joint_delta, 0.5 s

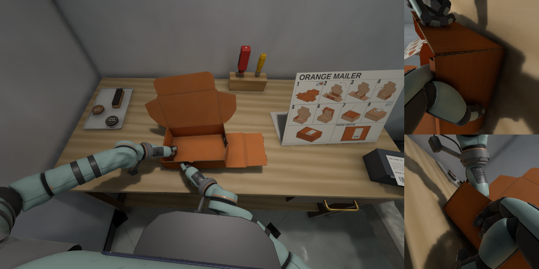R joints 0 7 -49 100 -2 -30 20, 329 88 27, 36 35 -87, 62 60 50, 25, tips 13 13 91, 14 63 91, 5 37 62. L joints 20 53 -50 103 57 -23 -51, 431 182 23, 62 -1 -78, -5 100 -4, 7, tips 12 -30 104, 18 -50 105, 4 -50 104. Torso joints 287. Base. Head 5 52. Camera 104 7 653, 55 5 -83, 9 -100 -1

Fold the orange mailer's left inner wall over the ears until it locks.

R510504503489510513503502t500499500i498505500m500499500 L491490503493480509489493t501492498i500503499m500501500 B500500500 E499499
